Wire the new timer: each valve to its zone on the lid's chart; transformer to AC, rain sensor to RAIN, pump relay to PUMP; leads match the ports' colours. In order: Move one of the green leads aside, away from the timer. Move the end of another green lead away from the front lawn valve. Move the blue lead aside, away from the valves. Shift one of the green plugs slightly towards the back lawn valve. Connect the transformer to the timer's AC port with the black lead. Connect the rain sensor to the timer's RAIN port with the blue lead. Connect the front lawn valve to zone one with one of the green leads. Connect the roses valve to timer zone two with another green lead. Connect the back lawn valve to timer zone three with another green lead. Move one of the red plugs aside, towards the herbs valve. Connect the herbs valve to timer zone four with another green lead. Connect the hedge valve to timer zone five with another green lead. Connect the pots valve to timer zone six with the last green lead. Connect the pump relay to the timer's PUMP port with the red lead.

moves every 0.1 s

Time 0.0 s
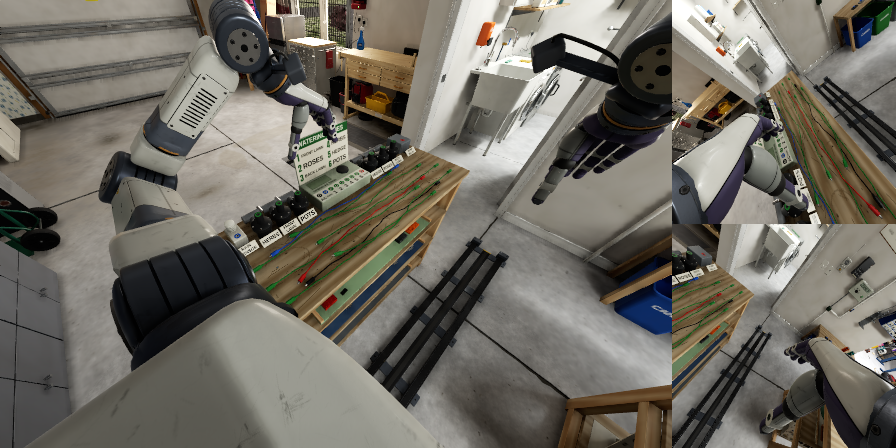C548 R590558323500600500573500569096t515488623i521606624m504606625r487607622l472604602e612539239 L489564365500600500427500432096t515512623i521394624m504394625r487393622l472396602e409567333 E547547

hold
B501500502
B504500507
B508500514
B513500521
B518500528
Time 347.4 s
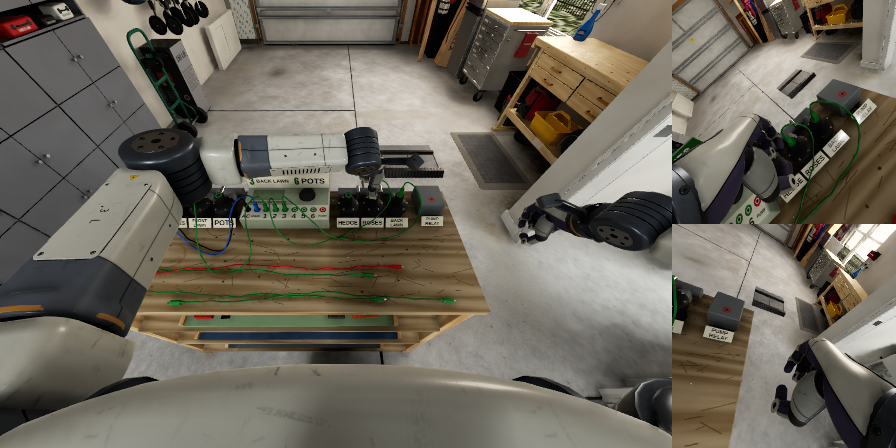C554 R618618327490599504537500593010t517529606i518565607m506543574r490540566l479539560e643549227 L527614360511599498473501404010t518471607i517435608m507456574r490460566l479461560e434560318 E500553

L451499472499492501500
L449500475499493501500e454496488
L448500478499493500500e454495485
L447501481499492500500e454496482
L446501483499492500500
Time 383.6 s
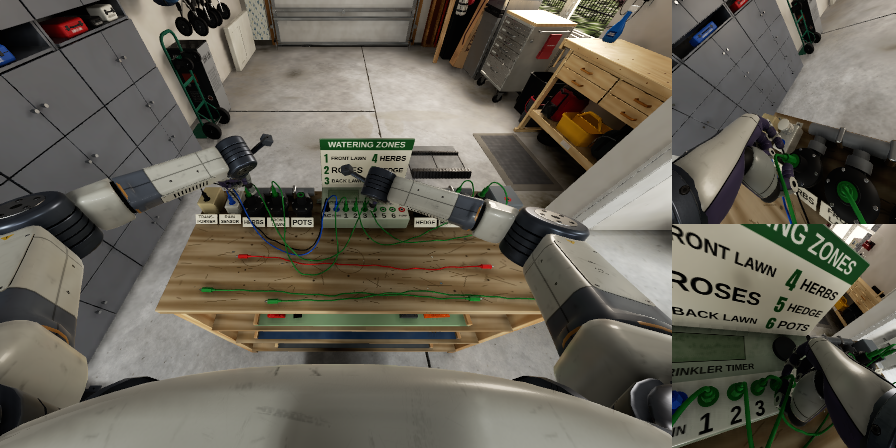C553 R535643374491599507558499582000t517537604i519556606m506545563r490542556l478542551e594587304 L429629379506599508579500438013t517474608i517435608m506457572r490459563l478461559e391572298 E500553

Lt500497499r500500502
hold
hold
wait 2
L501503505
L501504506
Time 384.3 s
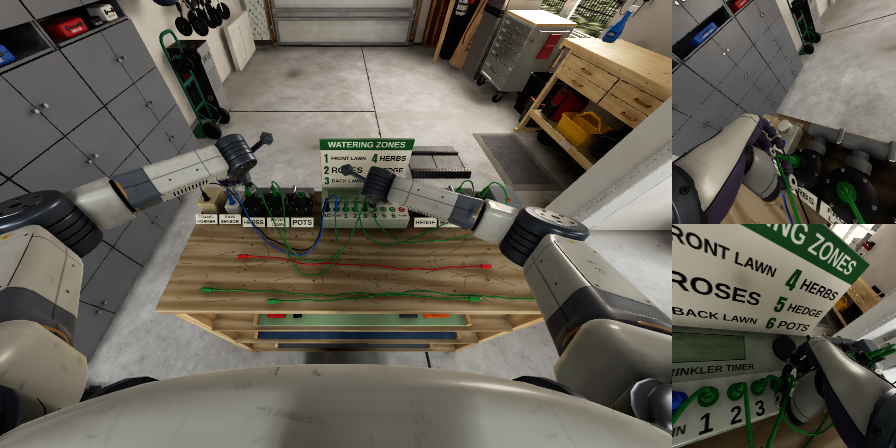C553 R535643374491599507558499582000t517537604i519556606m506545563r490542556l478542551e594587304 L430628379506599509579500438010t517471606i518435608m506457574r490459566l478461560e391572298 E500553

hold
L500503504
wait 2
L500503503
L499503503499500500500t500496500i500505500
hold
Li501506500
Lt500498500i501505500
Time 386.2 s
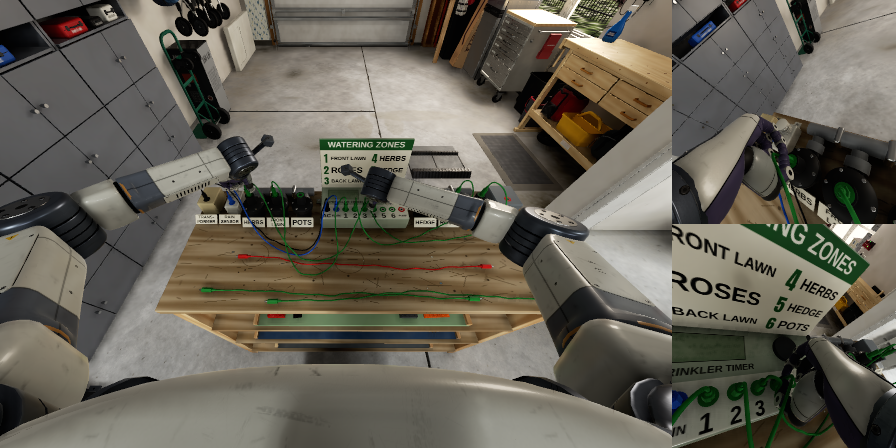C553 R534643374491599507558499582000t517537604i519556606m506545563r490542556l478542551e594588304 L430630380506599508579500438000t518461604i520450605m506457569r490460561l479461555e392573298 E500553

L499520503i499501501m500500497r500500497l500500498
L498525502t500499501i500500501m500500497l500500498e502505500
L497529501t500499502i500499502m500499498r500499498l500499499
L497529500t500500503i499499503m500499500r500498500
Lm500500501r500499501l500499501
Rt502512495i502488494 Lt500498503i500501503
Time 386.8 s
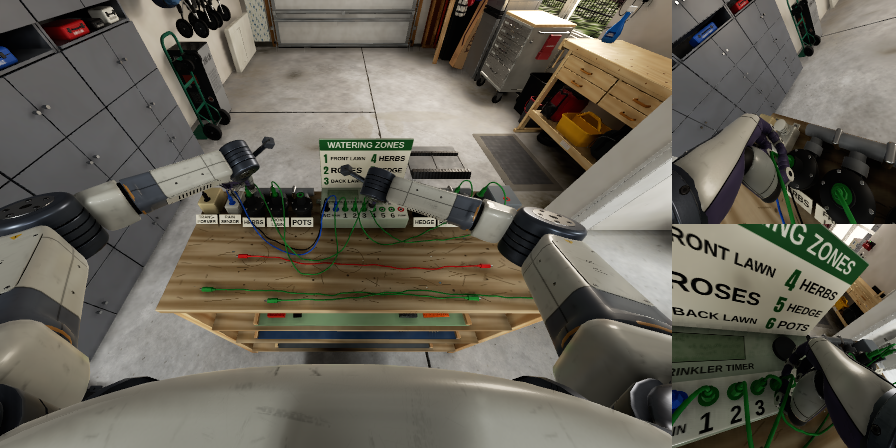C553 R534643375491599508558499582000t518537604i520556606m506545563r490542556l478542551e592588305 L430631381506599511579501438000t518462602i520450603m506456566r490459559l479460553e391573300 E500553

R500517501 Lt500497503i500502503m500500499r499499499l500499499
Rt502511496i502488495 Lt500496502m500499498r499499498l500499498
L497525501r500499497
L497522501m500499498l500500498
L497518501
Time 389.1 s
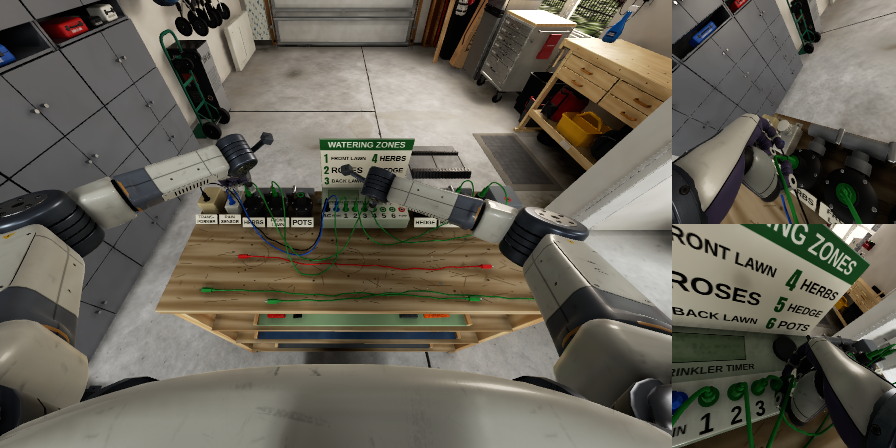C553 R535643374491599507558499582000t517537604i519556606m506545563r490542556l478542551e594588304 L430629379506599508579500438010t517470607i517435608m507457575r490460566l479461560e392572298 E500553

Lt500496500
Lt500496500i500505500
Li500505500
Rt501513495i500488494 Lt500498500
Rt501512495 Lt500498500
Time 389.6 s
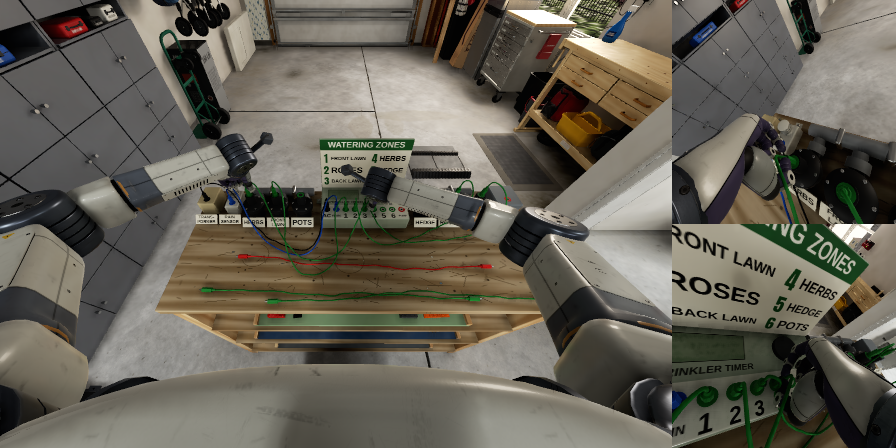C553 R535643374491599507558499582000t518537604i521555606m506545563r490542556l478542551e594588304 L429628379506599508579500438001t517466607i518442608m507457575r490460566l479461560e391572299 E500553

Ri500489495 Lt500497500i500501500
Lt500500499i500502499
Rt501513495i500488494 Lt501495496i501508496m500500497r500500498l500500498
L500503503t502490493i503512493r500500497l501500497
L500504503m500500497
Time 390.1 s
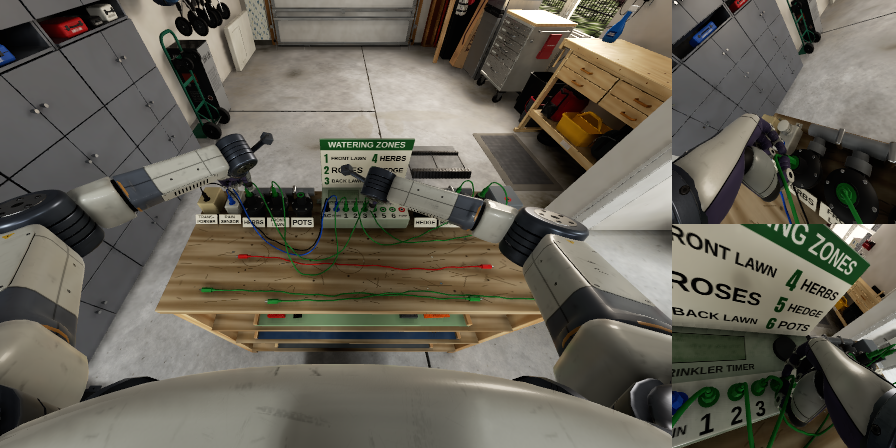C553 R535643374491599507558499582000t516536604i519556606m506545563r490542556l478542551e594588304 L430629379506599508579500438000t517464606i519446607m507457572r490460564l479461558e392572298 E500553

Rt503514495i502487494 L501508502t500499501i499497501m500500502r500500502l500500502
L500513502i499496501r500500502l500500502
L500519502t500498501i499495502
L499520503t500499501r500500501
L499525502t500499501i500502500
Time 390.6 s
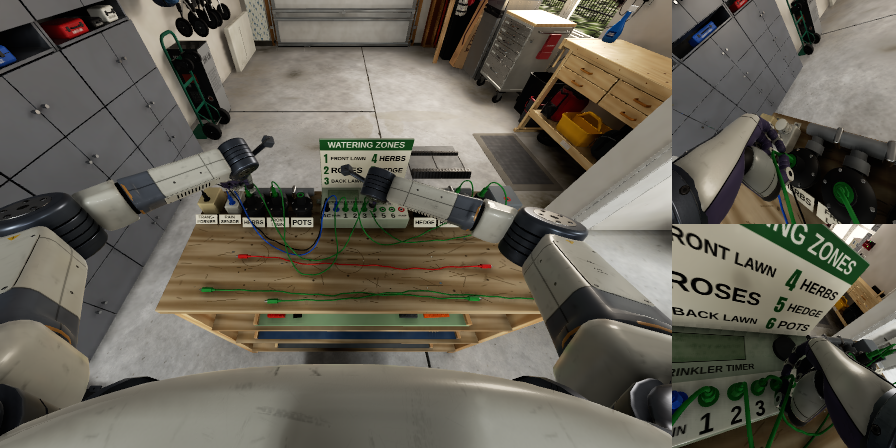C553 R534643374491599507558499582000t517537604i520556606m506545563r490542556l478542551e593588305 L430631380506599509579501438000t518462604i519442606m507456574r490460565l479461559e391573299 E500553

L498529502t500495499i501507498m500500497r500499498l500500498
L498530502t501488496i502513495r500500497
Rt502512495i501487494 Lt503481491i504519491m500500497l501500497
Ri501488494 Lt504476488i504522488m500500497r500500497
Rt502511496i501488495 L494526502497500500500t504480492i501514494m500500497l501499498
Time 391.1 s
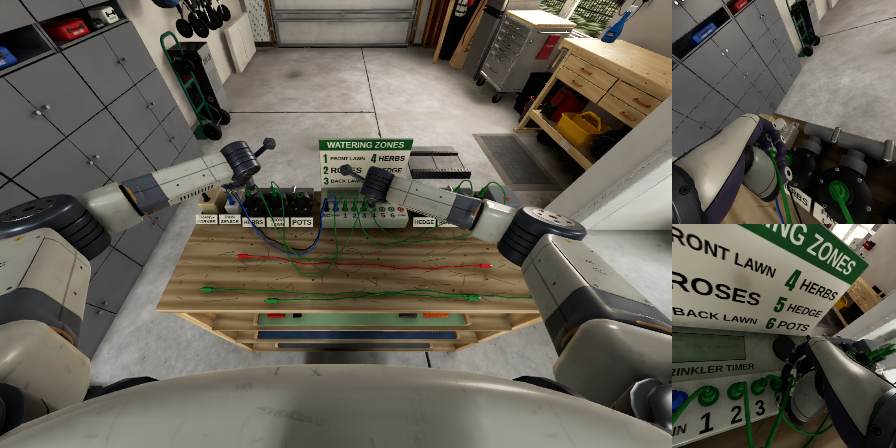C553 R534643375490599508557499582000t517537604i520556606m506545563r490542556l478542551e592588305 L430632381506599511579502438000t516460600i521449601m507456571r491460563l479461556e392574300 E500553

Lt504482494i502513495m500500497r500500497l500500498
L494526500t504484495i502512496m500500497r499500497l500500498
Lt504485496i502510497m500500497l500500498
R501514500 L494523500t504486496m500500497r500499497l500499498e500502499
R501510501 L494520500t504487497i502509498m500500497l500499498
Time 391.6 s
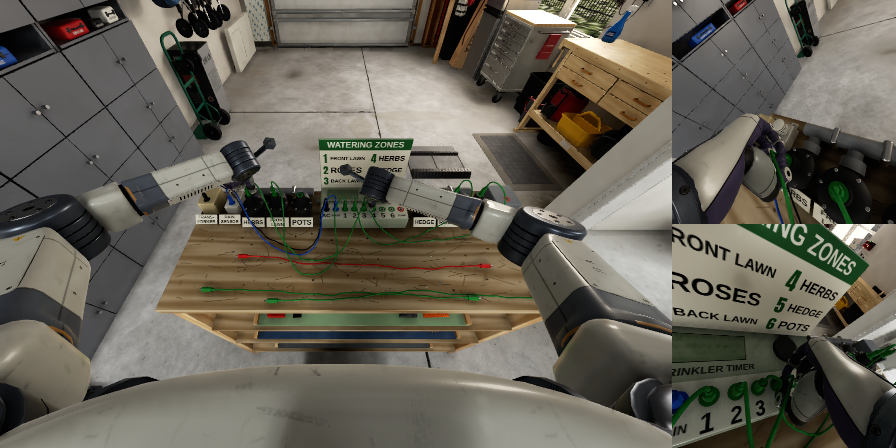C553 R534643375491599507557499582000t517537604i519556607m507545563r490542556l478542551e592588305 L430632381507599510578501438000t516460600i520449602m507455568r490460559l479460553e391574299 E500553

R500507501 L494517500m500500497r500499498
R500504500t502510496i502489495r500501500 L494514500i501508498m500500497r499499499l500499499
R500503500t502506497i501494496m500500502r500500502l500499501 L494511500t503489497i501507498m500500497l500499499
R500502501t501498500i500503499m500499507r500499504l501497503 L494508500t503489497i501506498
Rt501493501i499509500m500500508r500499506l501498507 L494506500t503494500i500502500m500500501r500500501l500500501
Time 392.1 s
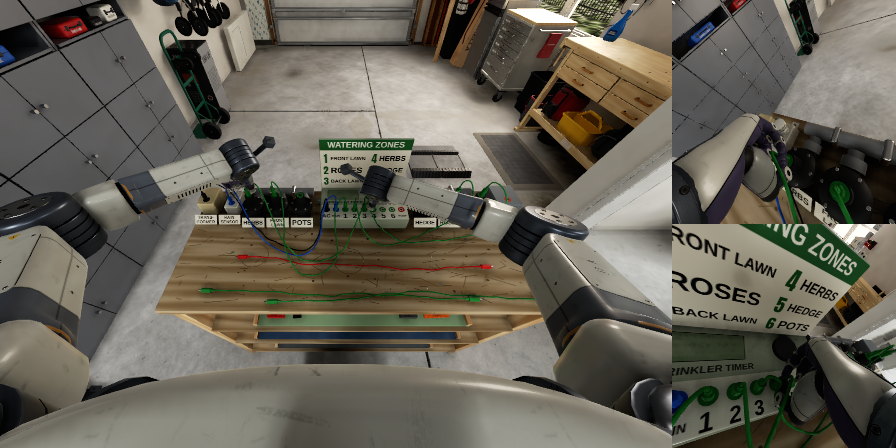C553 R534642373491599506557500582000t518537605i519556607m507544566r490542558l478540552e593587304 L430631379507599509578500438000t516460602i521449603m507455565r490459557l478458551e391573298 E500553

Rt500492502i499510501r500499504 L495505500t502503503i499494503m500501505r500501504l501503503
R499501501t500492502i499507501m500501503l500500504 L495505501t501510505i498487504m500502508r500501509l501502507
Rt500497500m500499504r500500502 L496505501t500511504i498487504m500501508
Ri499500500r500500502l500500502 Lt499512504i498488503m499500507l500500504
Ri500499500r500500502 Lt499510504i499496501m499499503r500500502l500500502
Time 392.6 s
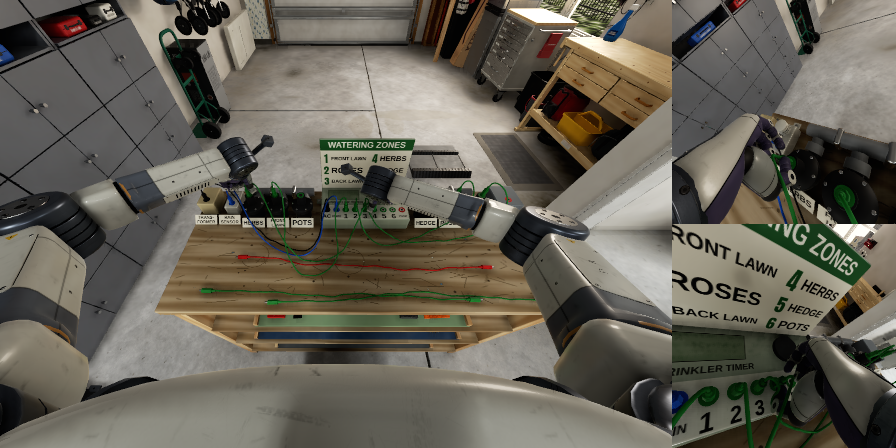C554 R535642373491599505558501582011t518529606i517565608m507544574r490541563l478539559e594587303 L430631379506599508579500438005t518467604i518436608m506457574r490460565l479461558e392572297 E500553

Rt500501500r500500502 Lt499509504
Lt499508504m500500499
Rr500499501 Lt500500501i500501499
Rr500499501 Lt500496499
L500500499
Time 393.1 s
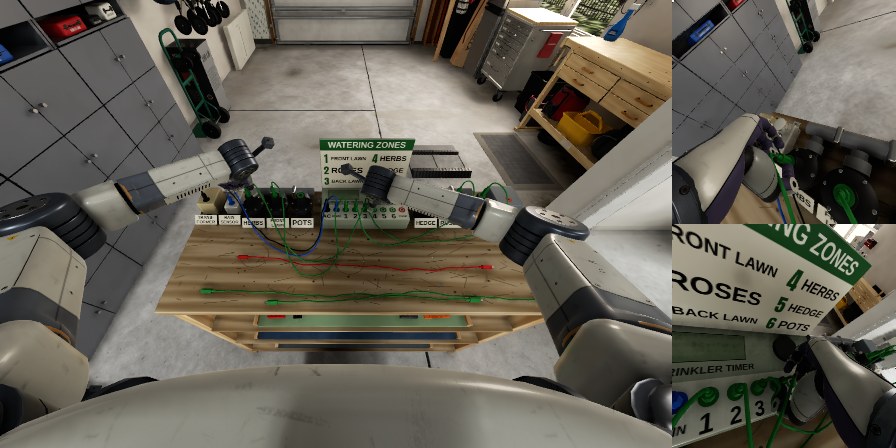C554 R535642372491599505558501582009t518530606i518564608m507543575r490541566l478539560e594587303 L430632379506599508579500438013t517474608i518435608m506457574r490460566l478461559e392573297 E500553

L500499497
L499499497
hold
L500500500
hold
hold
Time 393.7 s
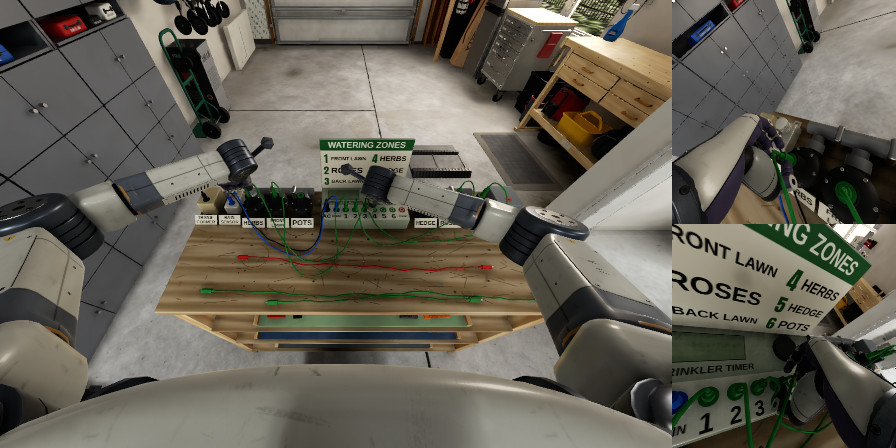C554 R535642372491599505558501582009t517530606i518564608m507543575r490540566l478539560e594587303 L429632378506599508579500438010t517471607i518435607m506457574r490460566l478461559e391573296 E500553

R502499499 L499499498
R505497496 L496496495
R508494494e511494497 L493492492
R510491493 L492488490
R512486493 L492484489
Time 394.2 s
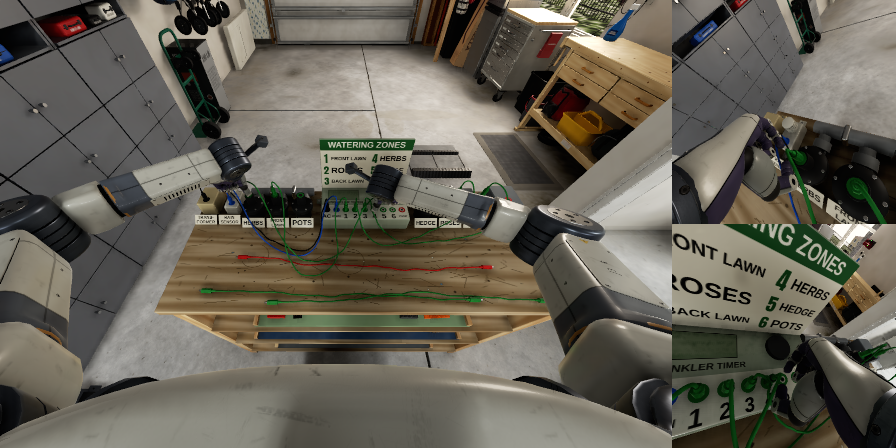C554 R538639370491599505558501582009t518530606i518564608m507543575r490540566l478539560e597585302 L427628375506599508579500438010t517471607i518435607m506457574r490460566l478461559e388571294 E500553

R511482492 L492481489
R510479493 L493478491
R508479495 L494478493
R509481490 L496481491500501500500e492489494
R513483480500499500500 L498486486500503500500
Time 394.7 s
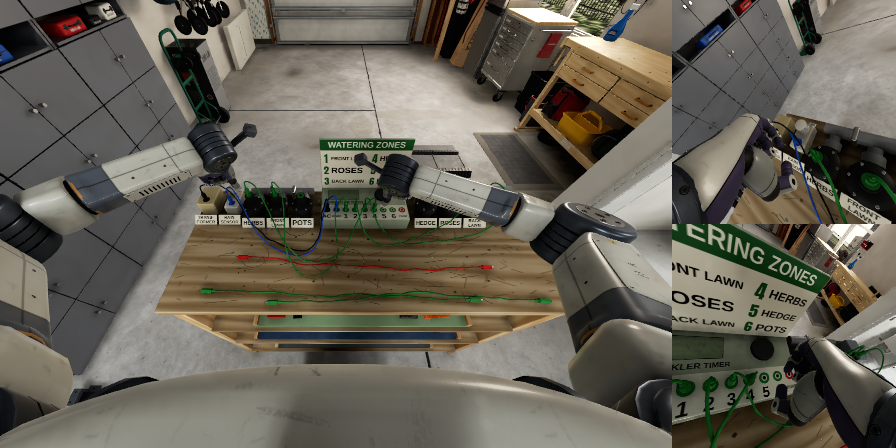C554 R543629365491599505558501582009t518530606i518564608m507543575r490540566l478539560e604581299 L424618370506599508578500437010t517471607i518435607m506457574r490460566l478461559e383567290 E500553

R521484472500498500500 L499489480500506500500
R529485467500496500500e536487475 L499492476499509500500
R535487468500495500500 L499494475499510500500
R539489472500495500500 L498496475500511500500
R542491476499495500500 L498499475500512500500
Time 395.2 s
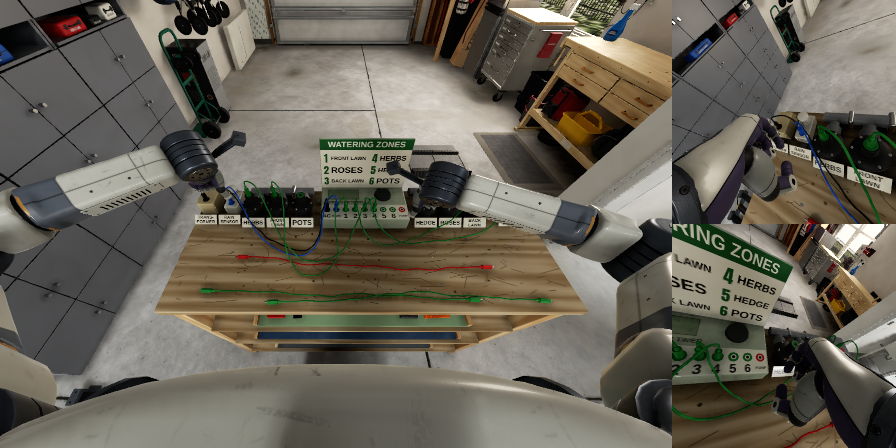C554 R557623352491599506552500585009t518530606i518564608m507543575r490540566l478539560e621575286 L423614359507599507568500427010t517471607i518435607m506457574r490460566l478461559e375564281 E500553

R543493478499495500500 L497501475500512500500
R544495480499495500500 L497502475500511499500
R545496481500495500500 L497504475500511499500
R546496483500495500500 L497506475499511500500
R546498484500495500500 L497507476499511500500
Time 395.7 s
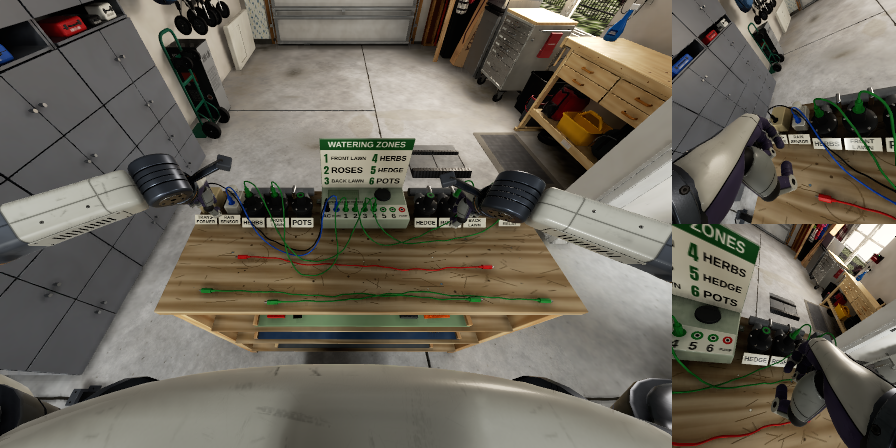C554 R583620340491599504543500590009t518530606i518564608m507543575r490540566l478539560e637566262 L422615345509599505550500413010t517471607i518435607m506457574r490460566l478461559e367562267 E500553

R544498486500495500500 L497507479500510500500
R540499488500496500500 L498508481500509500500
R534499491500497500500 L498507484500508500500
R528500493500498500500 L498506487500506500500
R518500496 L499504491500503499500
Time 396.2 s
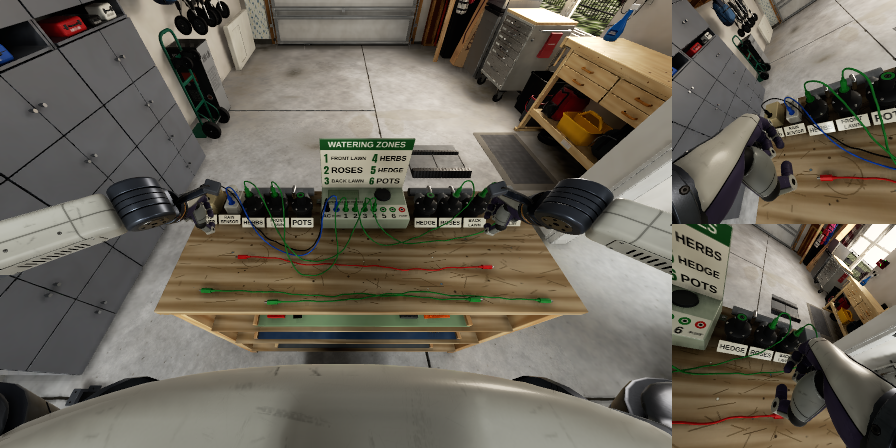C554 R600619335490599504538500592009t518530606i518564608m507543575r490540566l478539560e642557243 L421619336509599504538500407010t517471607i518435607m506457574r490460566l478461559e363560256 E500553

R508501498
L500501500
hold
hold
hold
B500499500
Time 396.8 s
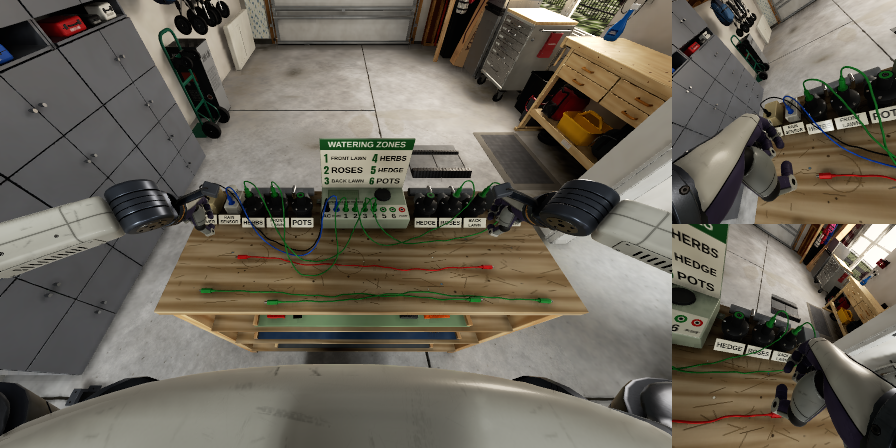C554 R602619335490599504538500593009t518530606i518564608m507543575r490540566l478539560e642556241 L421619335510599504537500407010t517471607i518435607m506457574r490460566l478461559e363560255 E500553

B500491500
L500500500 B500477500
B500461500
R506502500 B500448499
B500441499
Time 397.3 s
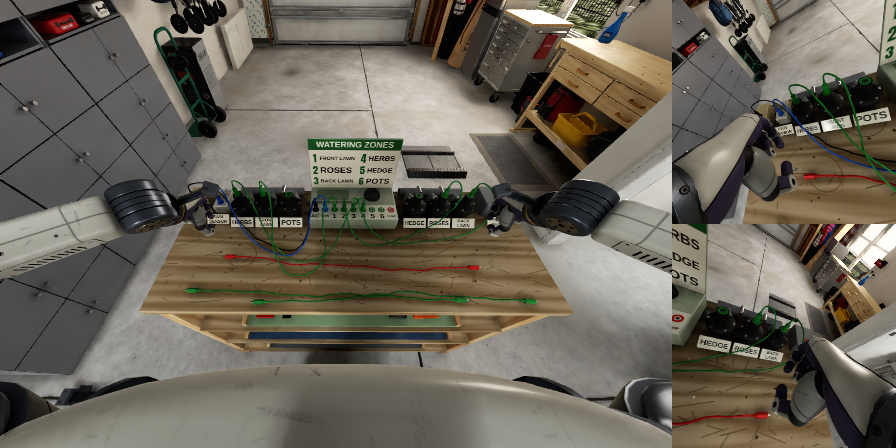C554 R602619335491600504538500592009t518530606i518564608m507543575r490540566l478539560e644556241 L421619335511599504537499407010t517471607i518435607m506457574r490460566l478461559e365560255 E500553

B500439499
B500440500
B500447500
B500458500
B500473499
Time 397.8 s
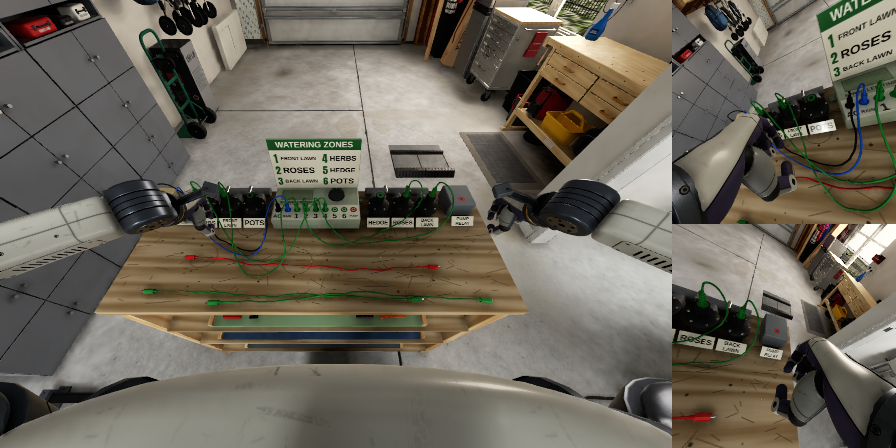C554 R601619335490599504538500592009t518530606i518564608m507543575r490540566l478539560e644556241 L420619335510599504538500407010t517471607i518435607m506457574r490460566l478461559e364560255 E500553

hold
hold
hold
hold
hold
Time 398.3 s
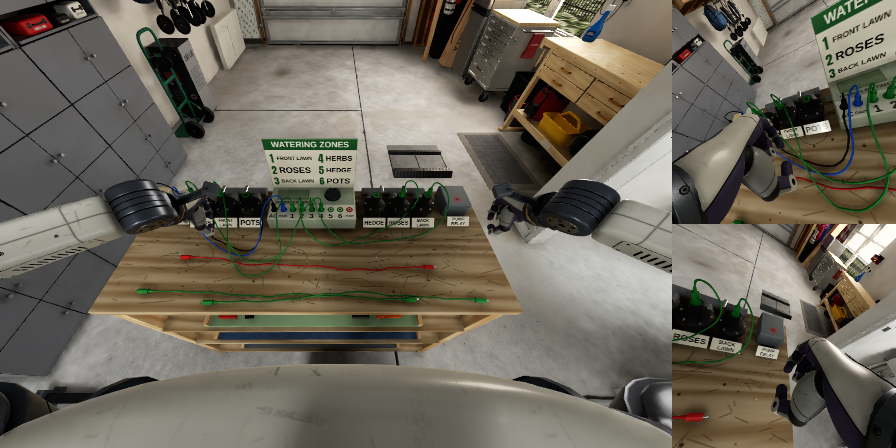C554 R602619335491600504538500592009t518530606i518564608m507543575r490540566l478539560e644556241 L421619335511599504538499407010t517471607i518435607m506457574r490460566l478461559e365560255 E500553

hold
hold
hold
hold
hold
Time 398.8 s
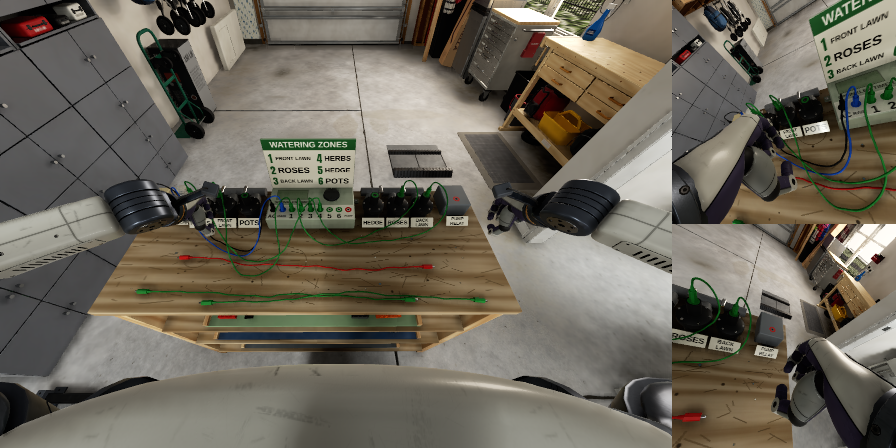C554 R602619335490599504538500592009t518530606i518564608m507543575r490540566l478539560e643556241 L421619335510599504538500407010t517471607i518435607m506457574r490460566l478461559e363560255 E500553

hold
R501503490499498495500 L500502489499502505500
R499505479497497489500 L497504479498503511500
R497507472496496485500 L495506472497505515500
R497507472496495483500 L494508471496505517500
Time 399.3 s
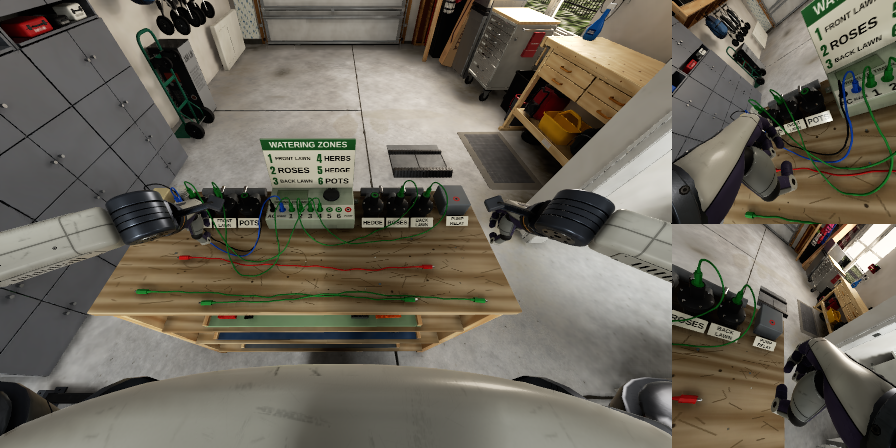C554 R601621328503600500535499594009t518530606i518564608m507543575r490540566l478539560e642555240 L419621328498600501534502406010t517471607i518435607m506457574r490460566l478461559e363560253 E500553

R499509473496495483500 L495509471496505518500
R499511474496495483500 L497510472496506518500
R499513474495495482500 L497512473495506518500
R498514475495495482500 L496513474495505517500
R498516476495495483500 L496516475496505517500
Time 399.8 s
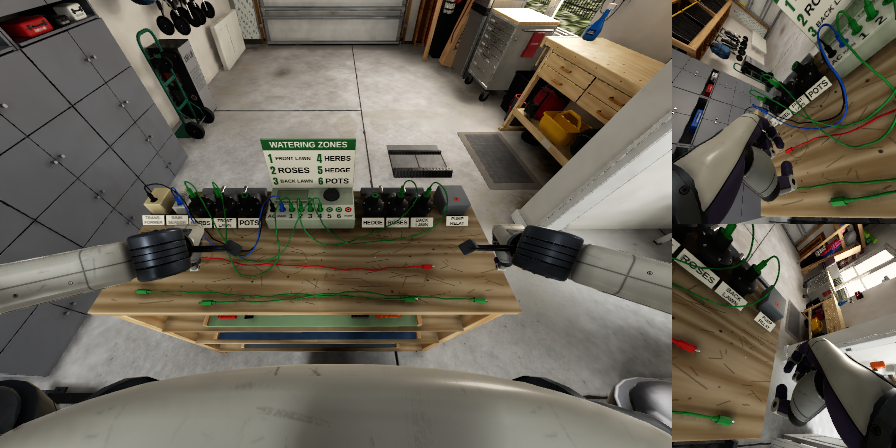C554 R602626314534594495525496597009t518530606i518564608m507543575r490540566l478539560e642558242 L415626314467594496523504403010t517471607i518435607m506457574r490460566l478461559e363564256 E500553

R498517477496495483500 L495519476496505518500
R498519479496495482500 L496520478496506518500
R498522481495495482500 L497520478496506518500e510517517
R499524484495495483500 L498522481496505518500e510520519
R499524486496495484500 L498524484496505517500
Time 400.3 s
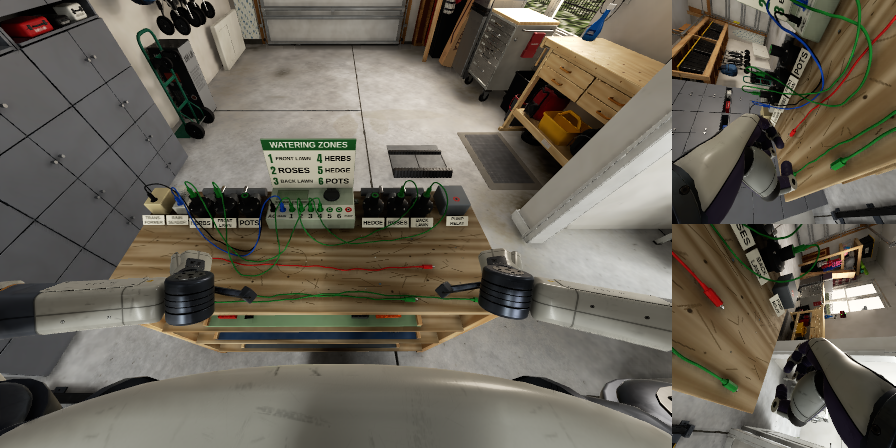C554 R602635304559580492516497599009t518530606i518564608m507543575r490540566l478539560e640569249 L413634303441581495513504401010t517471607i518435607m506457574r490460566l478461559e368572263 E500553

R499521490497496486500 L499522489496504514500
R499516494498498489500 L500517493498503510500
R499513496498498492500 L502514497498503508500e507524496
R500513497498498492500 L501514497498503507500e505534477
R500516497498498494500 L499516495498502506500e504534471
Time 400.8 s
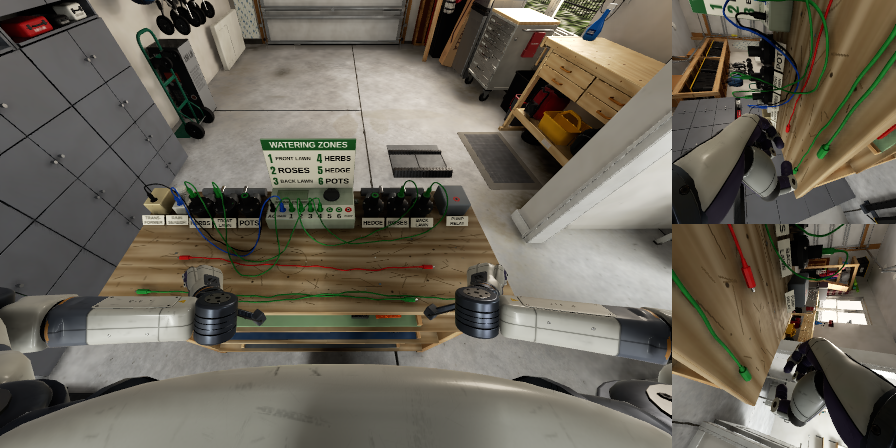C554 R602644300576565493510499600009t518530606i518564608m507543575r490540566l478539560e636579255 L412644299425566496506500400010t517471607i518435607m506457574r490460566l478461559e372586263 E500553

R499520497498498495500 L497519496499501505500e505523482
R500515499 L498515498500501503500
R500508500 L500508500
hold
hold
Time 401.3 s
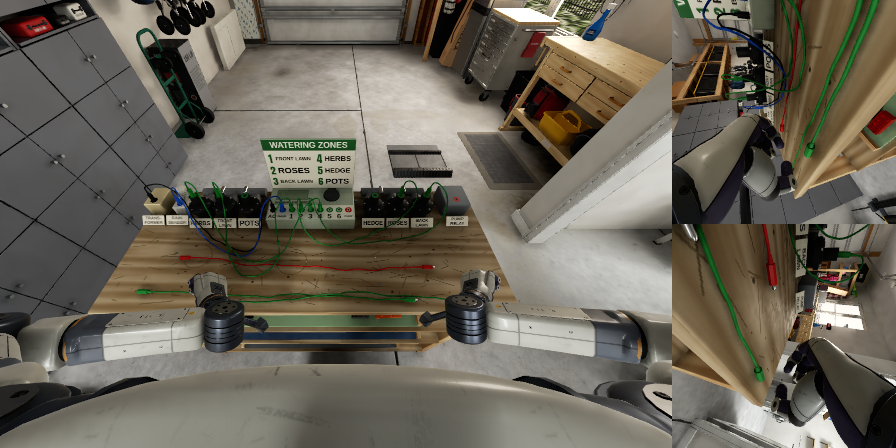C554 R603650299579561493508501600009t518530606i518564608m507543575r490540566l478539560e634583256 L411650297421562496504500400010t517471607i518435607m506457574r490460566l478461559e374592258 E500553

hold
R500499500
hold
R500499501
hold
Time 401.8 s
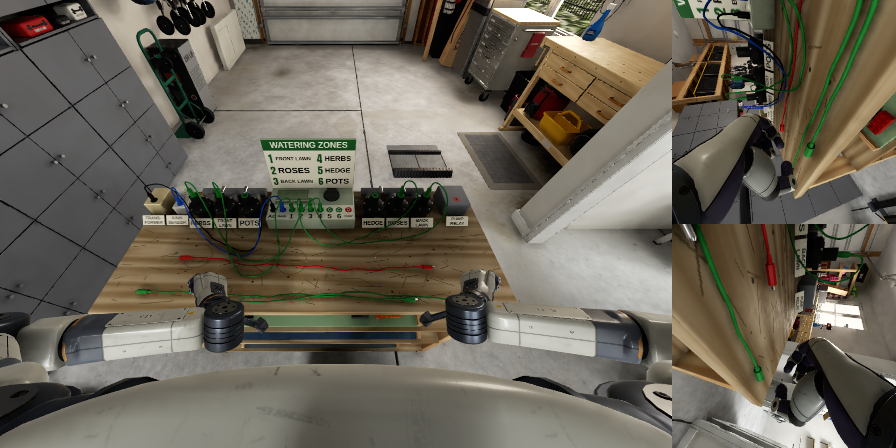C554 R603650299578562493508501600009t518530606i518564608m507543575r490540566l478539560e634583256 L411650298422562496504500400010t517471607i518435607m506457574r490460566l478461559e374592258 E500553

hold
hold
R500508499 L499508500
R500516499501500500500e496507505 L498516500
R499520499 L499520500
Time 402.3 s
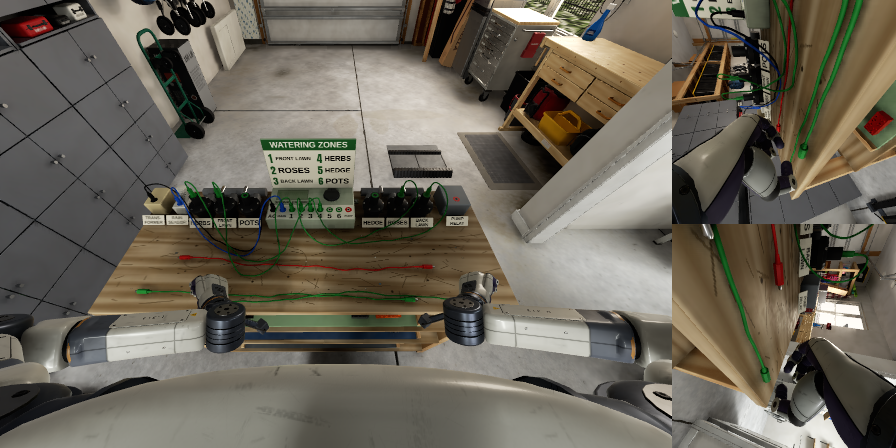C554 R603653299579562494508500600009t518530606i518564608m507543575r490540566l478539560e634583257 L411653298422562496505500400010t517471607i518435607m506457574r490460566l478461559e374593258 E500553

R499518501 L500518500
R500516500 L500515500
R500513499 L500512500
R500509499 L500509500
R500507500t500505500i500495500 L500508500t500497500i500504501
